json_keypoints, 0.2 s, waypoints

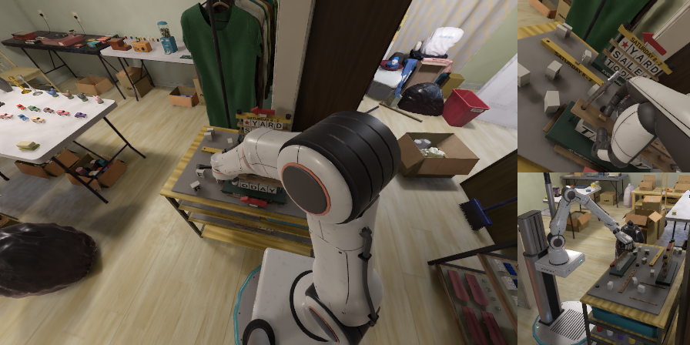R 479 379 114, 1 -1 -100, 100 1 1, 13, tips 24 43 154, 25 91 156, 9 64 89, -15 61 79, -31 59 72. Base. Head 13 52. Camera 14 175 798, 59 13 -79, 22 -98 0
{"arm": {"points": [476.9, 380.3, 233.9, 462.0, 378.5, 113.7, 495.3, 378.8, 114.2], "thumb": [24.2, 42.9, 154.1], "index": [24.5, 91.1, 155.9], "middle": [9.4, 63.8, 89.4], "ring": [-14.7, 61.1, 79.3], "little": [-31.3, 59.4, 72.1]}, "base": [0.0, 0.0, 0.000], "head": [0.224, 0.914]}

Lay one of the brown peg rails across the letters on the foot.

{"arm": {"points": [475.7, 379.8, 207.5, 467.8, 378.1, 87.3, 487.8, 378.3, 87.7], "thumb": [26.3, 61.5, 146.2], "index": [27.5, 73.2, 147.8], "middle": [9.5, 63.9, 89.4], "ring": [-15.1, 61.6, 78.8], "little": [-30.4, 58.9, 72.5]}, "base": [0.0, 0.6, 0.000], "head": [0.222, 0.914]}
